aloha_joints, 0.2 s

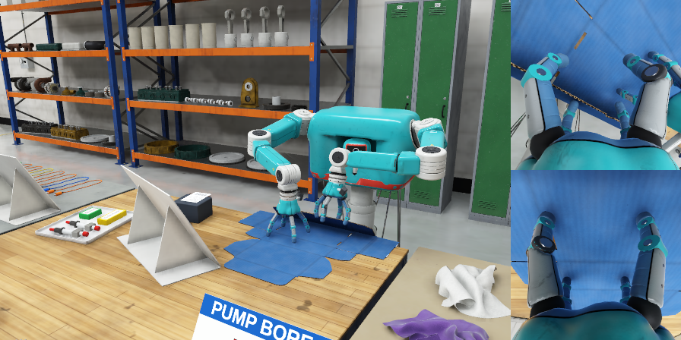R joints 83 25 -80 68 87 -79 14, 527 -71 812, 0 0 -100, 71 71 0, 126, tips 0 -73 123, 73 0 123, 0 73 123, -74 0 123. L joints 80 34 -72 104 -113 87 80, 466 64 871, 27 -3 -96, 96 -9 27, 94, tips 0 55 123, 55 0 123, 0 -52 123, -56 0 123. Torso joints 388. Base. Camera 1826 673 1454, -80 -54 -26, -56 83 -2
[1.390, 0.596, -1.252, 1.813, -1.971, 1.514, 1.388, 0.74, 0.000, 0.055, 0.123, 0.055, 0.000, 0.123, 0.000, -0.052, 0.123, -0.056, 0.000, 0.123, 1.450, 0.438, -1.402, 1.194, 1.522, -1.384, 0.253, 1.00, 0.000, -0.073, 0.123, 0.073, 0.000, 0.123, 0.000, 0.073, 0.123, -0.074, 0.000, 0.123, 0.388, 0.000, 0.000, 0.000]

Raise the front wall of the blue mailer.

[1.398, 0.598, -1.244, 1.818, -1.948, 1.525, 1.372, 0.63, 0.000, 0.055, 0.123, 0.055, 0.000, 0.123, 0.000, -0.047, 0.124, -0.055, 0.000, 0.123, 1.434, 0.442, -1.407, 1.201, 1.513, -1.363, 0.241, 0.94, 0.000, -0.070, 0.125, 0.072, 0.000, 0.123, 0.000, 0.071, 0.124, -0.067, 0.000, 0.125, 0.388, 0.000, 0.000, 0.000]
